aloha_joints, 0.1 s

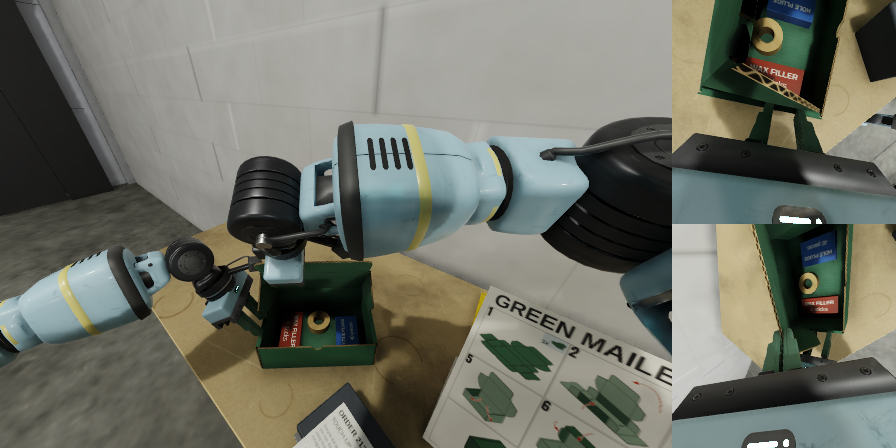R joints 139 3 -97 93 -101 82 -1, 528 72 1047, 54 2 -84, -84 -4 -54, 2. L joints 101 47 -79 96 96 -70 -43, 535 173 871, 2 -44 -90, -100 -4 0, 30. Torso joints 397. Base. Camera 206 0 1325, 86 0 -51, 0 -100 0
[1.763, 0.816, -1.381, 1.675, 1.677, -1.223, -0.748, 0.27, 2.425, 0.044, -1.694, 1.620, -1.769, 1.431, -0.009, 0.02, 0.397, 0.000, 0.000, 0.000]

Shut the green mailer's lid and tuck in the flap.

[1.754, 0.809, -1.395, 1.669, 1.656, -1.214, -0.745, 0.27, 2.428, 0.046, -1.705, 1.640, -1.796, 1.425, 0.014, 0.00, 0.397, 0.000, 0.000, 0.000]
